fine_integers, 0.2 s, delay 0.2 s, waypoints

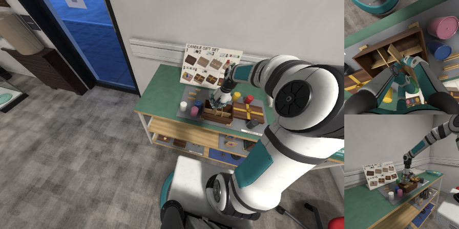R 528 58 110, 0 3 -100, 97 23 0, 51, tips 0 29 100, 8 -2 146, 21 29 147, -21 29 147, -6 -2 146. Base. Camera 10 206 697, 54 15 -83, 27 -96 0
52752,5803,10991,-19333,-24517,-316,5115,0,2855,10000,807,-174,14584,2148,2909,14671,-2106,2920,14677,-608,-172,14551,0,0,0

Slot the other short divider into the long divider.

52733,6089,9655,-22059,-22213,-378,5136,0,2834,10061,-282,-83,13939,2175,2932,14681,-2122,2939,14682,399,-64,13944,-32,-24,5
